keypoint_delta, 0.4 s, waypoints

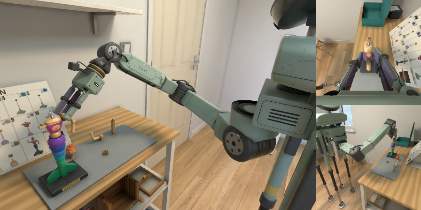R -275 252 511, -45 67 -59, -80 0 60, 30. Base. Camera 498, 2 39 92, 100 -5 0

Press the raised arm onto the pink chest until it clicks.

R507498509503500498495500503 B500500500
